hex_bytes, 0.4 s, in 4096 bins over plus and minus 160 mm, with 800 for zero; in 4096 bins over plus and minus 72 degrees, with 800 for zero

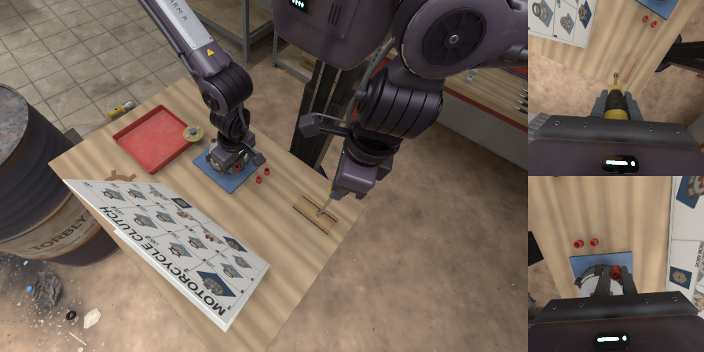R -54 588 343, 0 100 1, -65 1 -76, 19. L 158 397 196, 1 100 0, 35 0 93, 29. Base. Camera 1539, 4 88 47, 100 -4 0

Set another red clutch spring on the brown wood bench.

9D5961B937FB802800FFF7FB7FF801800800800FF7800800800
